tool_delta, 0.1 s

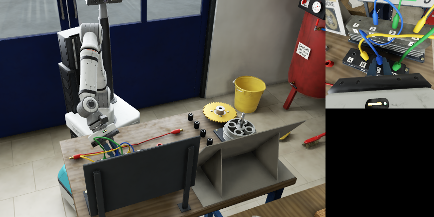R -157 957 989, 53 67 -53, -70 -1 -71, 15. Base. Camera 1030, 2 59 81, 100 -3 0

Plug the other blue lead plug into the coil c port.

R491500511501499500485 B500500500
